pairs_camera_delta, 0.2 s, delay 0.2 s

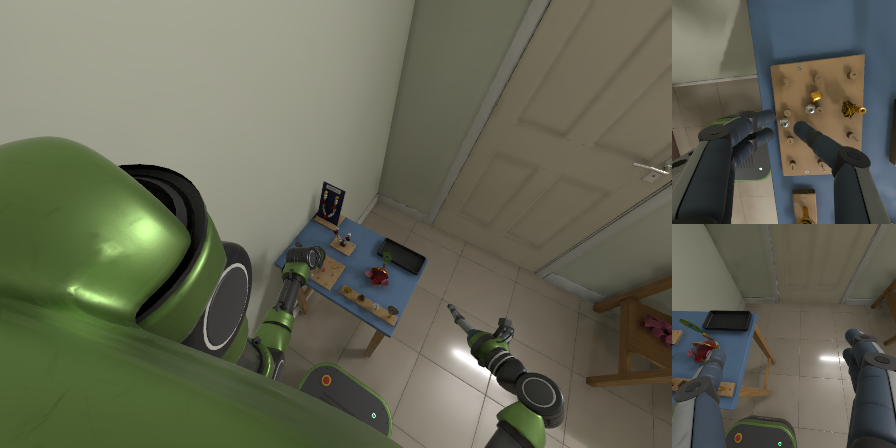R 393 263 727, 31 -22 92, 91 34 -23, 126, tips 0 -75 146, 12 74 147, -12 74 147. L -101 180 1044, -19 50 85, 69 -55 48, 20, tips 0 19 146, 12 -18 146, -12 -18 147. Base. Head 32 56. Camera 1024, 0 -56 -83

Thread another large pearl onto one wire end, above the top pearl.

R: position x=+0 y=+0 z=+0 index index_x=+0 index_y=+0 index_z=+0 middle middle_x=+0 middle_y=+0 middle_z=+0 | L: position x=+0 y=+5 z=+7 rotation rx=+0.0 ry=-0.1 rz=-0.1 grip=+1 thumb thumb_x=+0 thumb_y=+0 thumb_z=+0 index index_x=+0 index_y=+0 index_z=+0 middle middle_x=+0 middle_y=+0 middle_z=+0 | base forward=+0 left=+0 turn_left=+0.0 | head pan=-0.1 tilt=+0.0
